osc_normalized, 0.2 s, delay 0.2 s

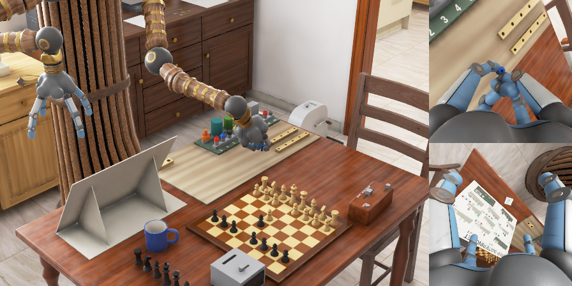R 450 -498 1089, 0 0 -100, 0 100 0, 195, tips 0 -110 179, 109 0 179, 0 109 179, -109 0 179. L 737 190 823, -3 57 -82, -7 82 57, 0, tips 0 -17 152, 18 2 182, 0 24 111, -15 0 181. Base. Camera 2087 -1455 2042, -61 62 -49, 72 70 -1

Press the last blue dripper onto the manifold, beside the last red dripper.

[0.000, 0.000, 0.000, 0.000, 0.000, 0.000, -1.00, 0.000, 0.000, 0.000, 0.000, 0.000, 0.000, 0.000, 0.000, 0.000, 0.000, 0.000, 0.000, 0.003, -0.001, -0.048, 0.152, 0.037, -0.023, 1.00, 0.000, 0.000, 0.000, 0.000, 0.000, 0.000, 0.000, 0.000, 0.000, 0.000, 0.000, 0.000, 0.000, 0.000, 0.000]
